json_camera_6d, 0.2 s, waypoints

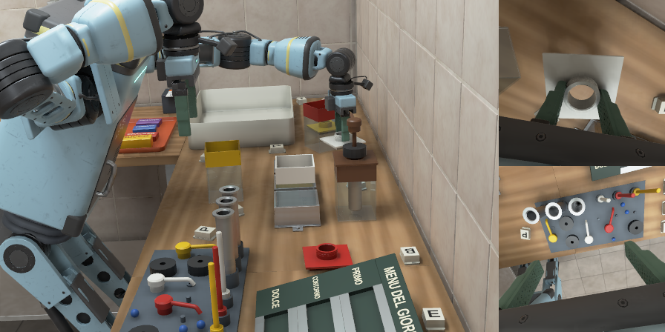R -111 -84 1270, 6 94 33, -2 33 -94, 110. L 264 -90 1993, 7 94 33, 20 32 -93, 42. Base. Camera 684, -6 -94 -33
{"right": {"position": [-0.111, -0.084, 1.270], "rotation": [0.998, -0.052, -0.041, -0.021, 0.335, -0.942], "gripper": 0.110}, "left": {"position": [0.264, -0.090, 1.993], "rotation": [0.978, -0.127, 0.164, 0.196, 0.315, -0.929], "gripper": 0.042}, "base": [0.000, 0.000, 0.000]}

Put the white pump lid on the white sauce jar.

{"right": {"position": [-0.111, -0.084, 1.270], "rotation": [0.998, -0.052, -0.041, -0.021, 0.335, -0.942], "gripper": 0.110}, "left": {"position": [0.261, -0.125, 1.979], "rotation": [0.985, -0.108, 0.134, 0.162, 0.323, -0.932], "gripper": 0.032}, "base": [0.000, 0.000, 0.000]}
